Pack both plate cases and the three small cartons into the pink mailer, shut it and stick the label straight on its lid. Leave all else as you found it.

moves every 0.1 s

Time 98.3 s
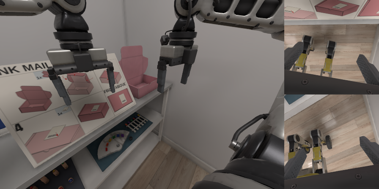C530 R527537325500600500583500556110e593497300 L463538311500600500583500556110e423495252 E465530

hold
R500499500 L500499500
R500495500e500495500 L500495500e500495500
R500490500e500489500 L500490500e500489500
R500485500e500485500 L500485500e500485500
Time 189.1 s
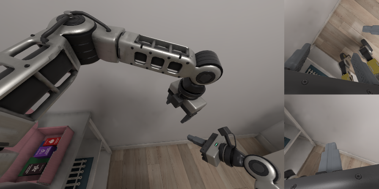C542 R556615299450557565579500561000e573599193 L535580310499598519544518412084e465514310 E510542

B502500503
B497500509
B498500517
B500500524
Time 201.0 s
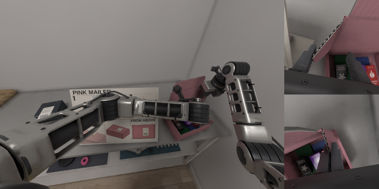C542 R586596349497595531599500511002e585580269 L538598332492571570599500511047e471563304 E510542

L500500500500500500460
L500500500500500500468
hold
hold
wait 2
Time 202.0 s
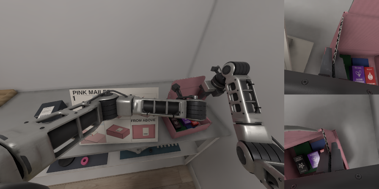C542 R586596349497595531599500511002e585580269 L537598336492571570599500511002e469563305 E510542

L498500515
R500499500500500500500 L498500513e497494504
L499500509501500500500
L499500505
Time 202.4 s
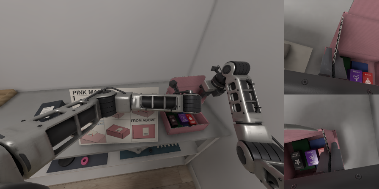C542 R586596349497595531599500511002e585580269 L536598341492571570599500511002e468561306 E510542

L500500502
R500500500
hold
hold
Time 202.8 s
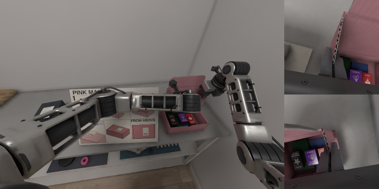C542 R586596349496595531599500511002e585580269 L536598342492571570599500511002e468561306 E510542

R500502495506502501500 L501503496507498501500
R500505490513504502500 L502505491514496501500
R500507486517504503500 L503508488518496502500
R500509486518504503500 L503509488519495501500
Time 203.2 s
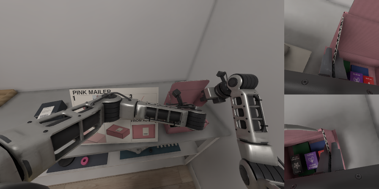C542 R586598344496586551600501506002e585589259 L537600338487554583599499516002e472564304 E510542

R500510487519503503500 L503511488520496501500
R501511487519502503500 L503512488520498502500
R501513488520501503500 L502513489521499502500
R500513489519500503500 L501514490520500502500
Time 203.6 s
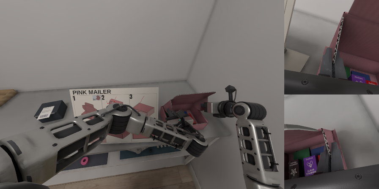C542 R587603339494565576600504504002e581600237 L538605333483524595598496518002e479570297 E510542

R500513491518500502500 L501513492518500502500
R500511493515500502500 L501512494516500502500
R501507496508500501500 L501507496509500501500
R500502499502500501520 L501503498e501506494
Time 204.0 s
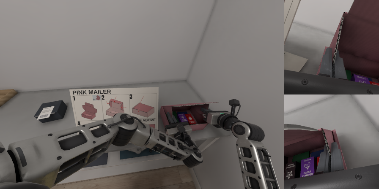C542 R587607336493549587600506505002e576604222 L538609331483506598598494517002e483575290 E510542

hold
hold
hold
R501498497
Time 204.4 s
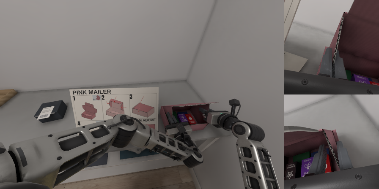C542 R587607336493550586600506505022e576604222 L538609331483505598598494518002e483575289 E510542

R505486483499499499500
R511473470499497496500e515495481
R520466477498491491500e533487491
R527464491496486486500
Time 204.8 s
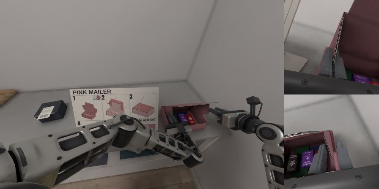C542 R594595327490553584599496514022e584601217 L538609331483505598598494517002e483576289 E510542

R521464503496482482500
R509466510496481481500
R500469515495481481500
R495471517495481480500
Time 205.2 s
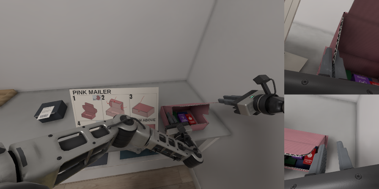C542 R597580332483563576586471543022e604587228 L538609331483505598598494517002e483575289 E510542

R492473516496481480500
R489475514496481481534
R483482510495480481500e507478533
R477489505495480481500
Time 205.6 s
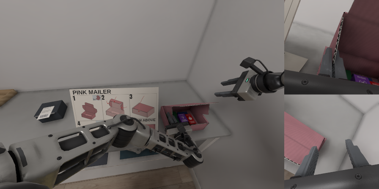C542 R592571337482572567561455565056e612575243 L538609331483505598598494518002e483575289 E510542

R470498500496481481500
R465505495496481481500
R462508493496481481500
R461508493496481481500
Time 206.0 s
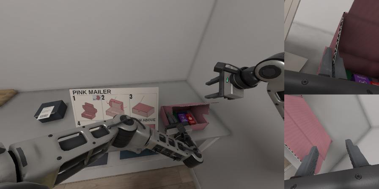C542 R575573335488582556519447582056e611570252 L538609331483505598598494518002e483575289 E510542

R461508492496481481500
R465507493496482483500
R479504496497489490500
hold
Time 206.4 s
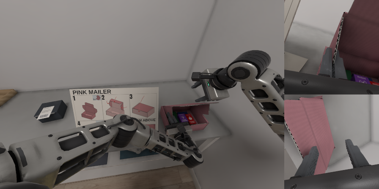C542 R563575333495587550490450586056e606568261 L538609331483505598598494517002e483575289 E510542

hold
R500500500500500500500
hold
R500501499
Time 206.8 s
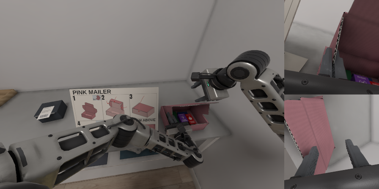C542 R563575333495587550490450586056e606568262 L538609331483505598598494517002e483575289 E510542

R501506493
R502511488
R502513488498500500500
R502515490495500500500
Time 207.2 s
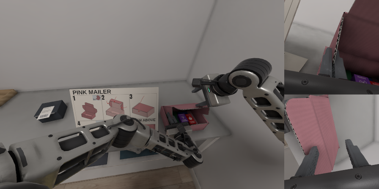C542 R563579328494587549490451587055e608570258 L538609331483505598598495517002e483576289 E510542

R501517491493500499500
R501520493493500499500
R501521495493500499500
R501522497492500499500
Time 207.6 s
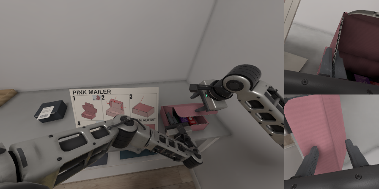C542 R563586326495591540490460591055e608571256 L538609331483504598598494517002e483576289 E510542

R500522500492500499500
R500520502493500499500
R500518503494500499500
R500517504494500499497
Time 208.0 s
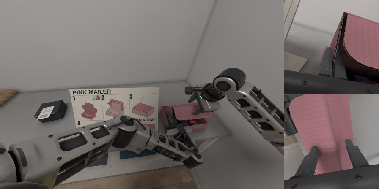C542 R563593327496595532489467594055e605572258 L538609331483504598598494517002e483576289 E510542

R499515505495500499500
R499511505496500499500 L500500501499500500516
R500507503
hold
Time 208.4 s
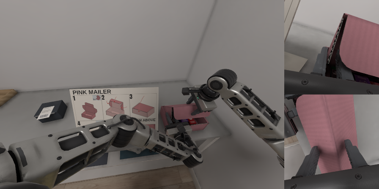C542 R563597328497596526489474596052e604573261 L538609331483505598598494517018e483575289 E510542

hold
hold
Le496508495
Le492516490
Le491519487
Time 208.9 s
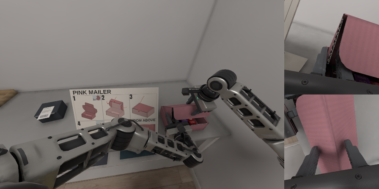C542 R563597328497596526489473596052e603573260 L538609331483506598598494517018e481579287 E510542

Le492519486
Le493518485
Le494517484
Le495516482
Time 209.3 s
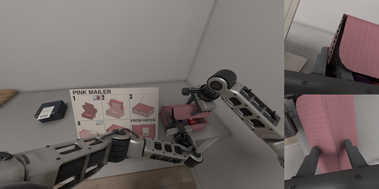C542 R563597328497596526489474596052e604573260 L538609331483506598598494518018e478587280 E510542

L501500493e497514481
L503500478
L505499467
L505499465e505503490
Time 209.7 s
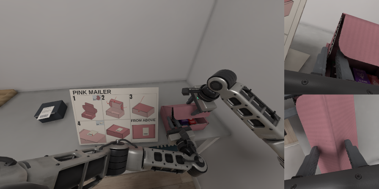C542 R563597328497596526489473596052e604573260 L539609323483506598598495517018e478592273 E510542

L497499471e498503496
L481500483497501500500e477512499
L473501494490504500500e461518497
L483502503482509501500e463517492
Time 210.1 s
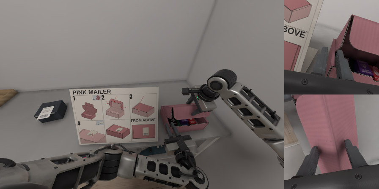C542 R563597328497596526489473596052e604573260 L533609314486513598599496514018e469596271 E510542

L495504510476512502500e472510496
L499506516474512502500
L499506519474512502500
L498507519476512501500
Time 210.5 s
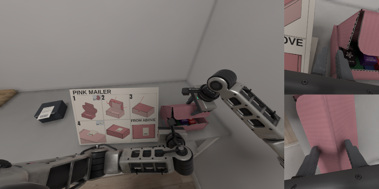C542 R563597328497596526489473596052e604573260 L531611320503550587600501496018e459599272 E510542

L499505515481510500500
L500502508490505500500
hold
hold
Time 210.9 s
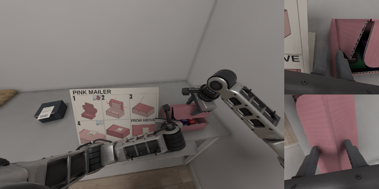C542 R563597328497596526489473596052e604573260 L531612324510564576599500487018e456598275 E510542

L504505502500497500494
L507509504500494500500
L505509503500495500500
R500502501501500500500 L502508501
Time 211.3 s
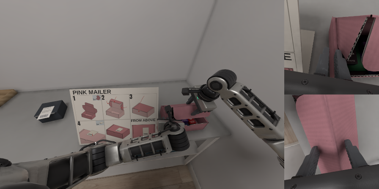C542 R563597328497596526489473596052e603573260 L533615325506564576600500493012e460598274 E510542

R500506501507500501500 L500505500
R500511499514501502496e508513474 L500503500
R500514498518501503500
R500514497519500502493
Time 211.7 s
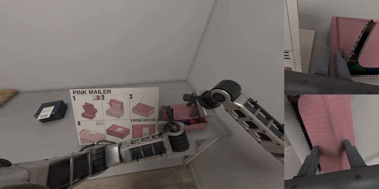C542 R563600328496590543491457590049e607577251 L533616326506564577600499493012e460598274 E510542

R500514498519500502500
R500513499519500503497
R501513498517500502500
R501515496514500501500
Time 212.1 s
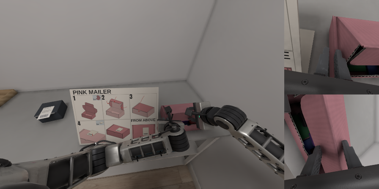C542 R563605327493575566492433574041e611580235 L533616326506564577600499493012e460598274 E510542

R501516496512500502500
R501516497511499502500
R500511498
R500505500502500500500
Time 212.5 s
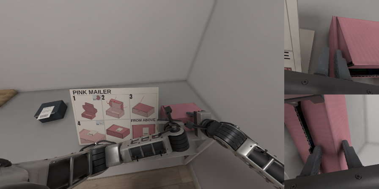C542 R563611325491564576493423563042e611581225 L533616326506564577600499493012e460598274 E510542

R500502501
hold
R500502501498500500503
R500501500492500499500
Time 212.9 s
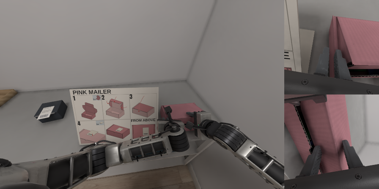C542 R563611325491564576493423564045e611581225 L533616326506564577600499493012e460598274 E510542

R501501499486500498503
R501501498482500498500
R501501496481500498505
R501501496482500498500
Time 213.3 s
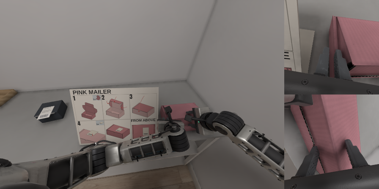C542 R564611323493579561491438578054e611579235 L533616326506564577600499493012e460598274 E510542

R501501494482500498506
R501504493481500498500
R501505493482500498500
R500509494489500498500
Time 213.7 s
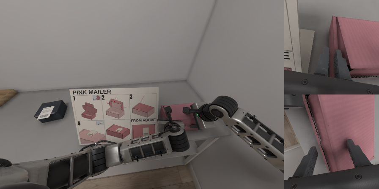C542 R564612321496594534490465593060e608578246 L533616325506564577600499493012e460598274 E510542

R500513495496500499500
R500514497
R501513498
R501511499
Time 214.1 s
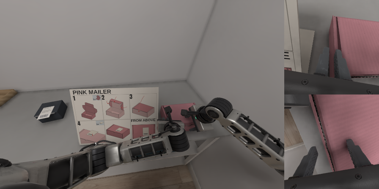C542 R564617319497595531490468594060e608579245 L533616326506564577600499493012e460598274 E510542

R500510500499500500500
R500506500
hold
hold
